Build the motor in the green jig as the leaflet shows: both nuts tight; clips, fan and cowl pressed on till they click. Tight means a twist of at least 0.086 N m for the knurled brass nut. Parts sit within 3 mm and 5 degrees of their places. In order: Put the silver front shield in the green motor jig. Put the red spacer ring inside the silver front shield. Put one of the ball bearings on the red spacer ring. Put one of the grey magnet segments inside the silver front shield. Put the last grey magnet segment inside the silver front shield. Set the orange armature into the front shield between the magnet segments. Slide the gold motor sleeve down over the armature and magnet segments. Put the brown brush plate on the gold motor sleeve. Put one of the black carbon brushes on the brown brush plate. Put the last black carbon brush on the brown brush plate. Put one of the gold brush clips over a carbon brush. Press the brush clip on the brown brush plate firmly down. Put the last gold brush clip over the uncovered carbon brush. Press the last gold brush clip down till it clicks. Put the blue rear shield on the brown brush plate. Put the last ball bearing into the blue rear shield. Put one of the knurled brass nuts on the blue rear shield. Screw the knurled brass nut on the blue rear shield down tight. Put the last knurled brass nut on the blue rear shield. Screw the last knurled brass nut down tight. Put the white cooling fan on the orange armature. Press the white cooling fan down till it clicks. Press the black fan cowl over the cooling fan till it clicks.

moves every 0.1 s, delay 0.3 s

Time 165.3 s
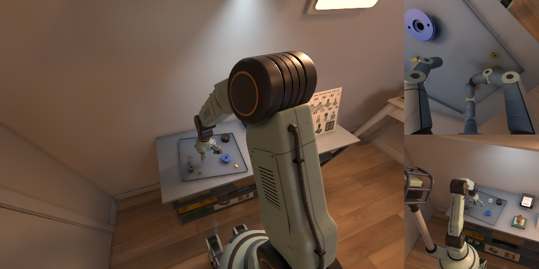C548 R502658354499600498405498468044t500433645i511504631m490502631e527530304

R523483505499533501500
R525485505499533501500
R525487505499533501500
R526489505500533501500
R527491505500533501500
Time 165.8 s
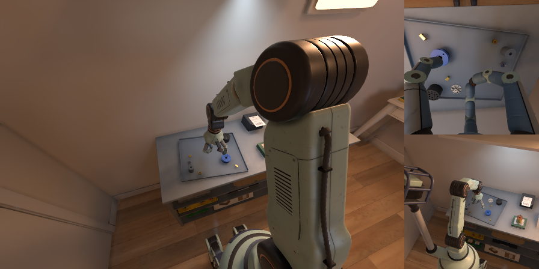C548 R513647356495600498405496531043t500434646i511504631m490502631e534524298

R528492506500533501500
R527494505500532501500
R528495505500533501500
R528497505500533501500
R528498506501533501500
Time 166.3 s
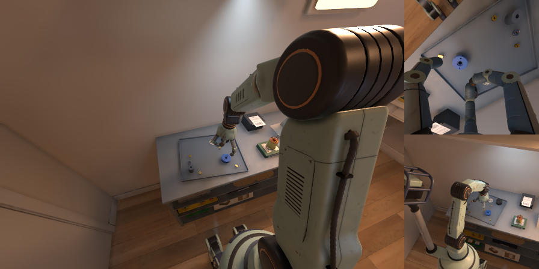C548 R527641360492600501441495581044t500433645i511504631m490502631e541521295

R528498506501533500500
R528498505501533500500
R528499505501533501500
R529500506501533501500
R528501506501533500500
